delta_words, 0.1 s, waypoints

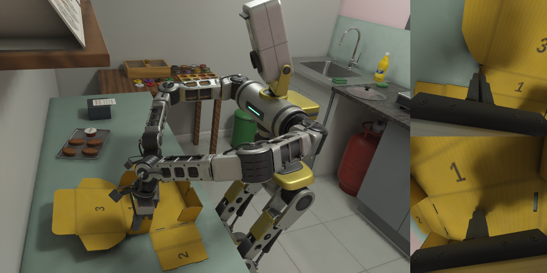R -121 727 811, 12 93 -34, -34 36 87, 0. L -160 695 651, -20 98 -7, -36 -1 93, 3. Base. Camera 742, 4 49 87, 100 -7 0

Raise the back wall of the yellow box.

R left 2 down 17 away 5 tipaway 1 L right 9 up 6 away 2 tipaway 0 open 1 B500500500
